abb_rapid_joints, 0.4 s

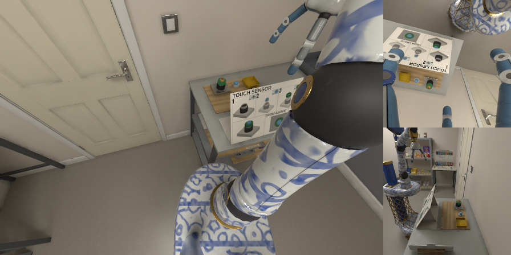R joints 6 4 -17 63 1 114 -113, 375 -127 548, 0 0 -100, 0 100 0, 142, tips 0 -82 147, 71 41 147, -71 41 147. Torso joints 583. Base. Head 0 57. Camera 10 150 754, 54 0 -84, 0 -100 0
MoveAbsJ [6.5,3.8,-17.0,62.9,1.2,113.5,-113.0], vmax, fine, tool0;
g_MoveTo 142.1;
Set_thumb [0.0,-81.8,146.7];
Set_index [70.7,40.8,146.7];
Set_middle [-70.7,40.8,146.7];
Set_torso [582.8];
Set_base [0.0,0.0,0.0];
Set_head [0.0,57.3];

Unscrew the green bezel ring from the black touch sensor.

MoveAbsJ [6.5,3.8,-17.1,62.8,1.2,113.5,-113.1], vmax, fine, tool0;
Set_base [16.0,82.6,-1.6];
Set_head [0.0,57.2];
